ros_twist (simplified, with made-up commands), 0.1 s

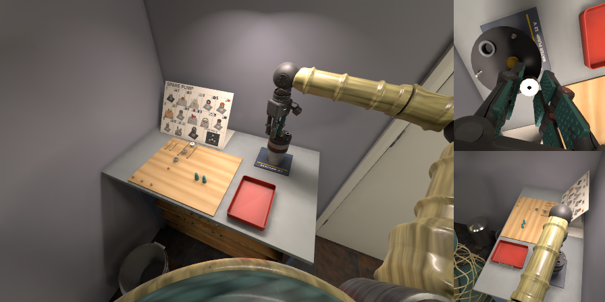R 675 -354 1077, -1 0 -100, -35 94 0, 24. Base. Head -13 43. Camera 131 -20 1522, 71 -16 -68, -23 -97 0

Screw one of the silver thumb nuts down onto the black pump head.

twist: {linear: {x: 0.003, y: -0.002, z: 0.004}, angular: {x: -0.01, y: 0.00, z: 0.04}}
gripper: {position: 0.011}
cmd_vel: {linear: {x: 0.000, y: 0.000}, angular: {z: 0.00}}
head: {pan: 0.00, tilt: 0.00}
